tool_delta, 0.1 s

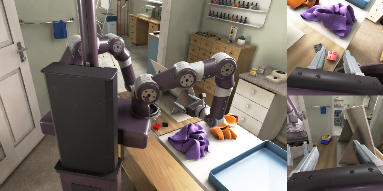R 249 573 984, -53 7 85, 82 -20 53, 94. L 101 664 949, 63 65 -42, -55 -1 -83, 48. Base. Camera 1549, 3 49 87, 100 -5 0

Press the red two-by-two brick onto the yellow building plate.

R500500500500500500500 L498500503 B500500500
